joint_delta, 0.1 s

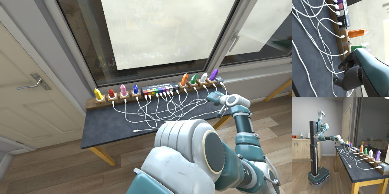R joints -50 16 85 88 71 -50 -72, -51 -720 109, -17 -50 -85, 94 -35 2, 12, tips 15 28 124, 15 65 125, 7 44 74, -10 40 66, -22 39 59. Torso joints 774. Base. Head -58 48. Camera 90 -72 694, 36 -56 -75, -84 -54 0

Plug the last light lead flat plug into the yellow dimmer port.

R485534532403519507481499t500500500i500500500m500500500r500500500l501500499 B500500500
